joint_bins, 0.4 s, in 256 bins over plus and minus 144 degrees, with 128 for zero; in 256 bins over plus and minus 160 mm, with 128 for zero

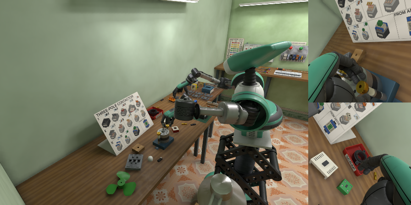R joints 59 54 -39 122 59 -85 31, 493 -170 1007, 1 0 -100, 94 34 0, 88, tips 15 -5 125, 24 98 125, 7 98 126, -10 40 66, -21 39 59. L joints 105 30 -109 112 56 -104 123, 487 130 918, 5 17 -98, -72 -67 -16, 26, tips 15 -26 124, 24 -67 125, 6 -67 125, -10 -42 64, -21 -39 58. Torso joints 242. Base. Camera 112 1028 1578, 42 -79 -44, -89 -45 -4

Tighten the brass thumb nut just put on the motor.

128 128 128 128 128 128 128 234 128 128 128 128 128 128 128 128 128 128 128 128 128 128 128 134 115 119 110 155 126 159 70 128 128 128 128 128 128 128 128 128 128 129 128 128 128 129 127 128 128 128
